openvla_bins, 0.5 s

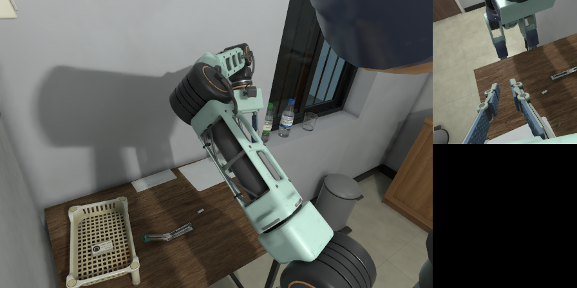R 102 25 831, 14 99 4, -89 15 -44, 26. Camera 678, 8 -83 -56

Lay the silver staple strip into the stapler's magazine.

110 151 144 111 190 164 47
